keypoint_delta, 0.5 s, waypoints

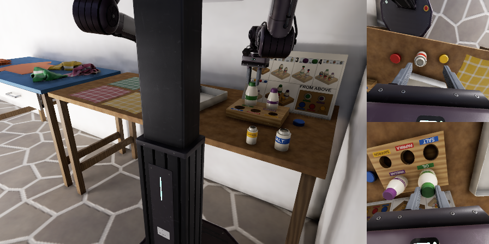R 320 286 1087, 0 100 1, -77 0 63, 32. L -87 285 987, 0 100 0, -88 0 47, 70. Base. Camera 1232, 0 41 91, 100 1 0

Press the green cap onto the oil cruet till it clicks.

R500501499526500479473500522 L500500500 B500500500
